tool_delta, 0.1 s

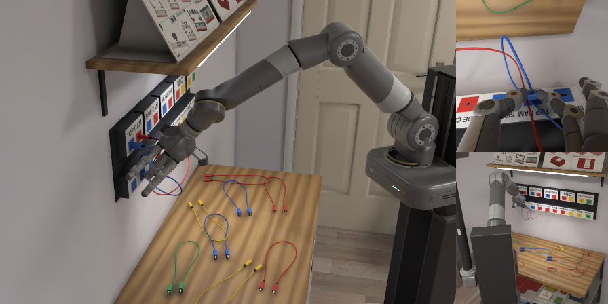R -216 744 1439, -61 78 8, -28 -12 -95, 13, tips 0 -19 175, 30 98 175, 0 17 177, -30 131 151. Base. Camera 1852, 0 42 91, 100 -1 0

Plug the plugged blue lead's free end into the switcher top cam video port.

R493501506500499500487t500528485i500501500m500456473r500500500
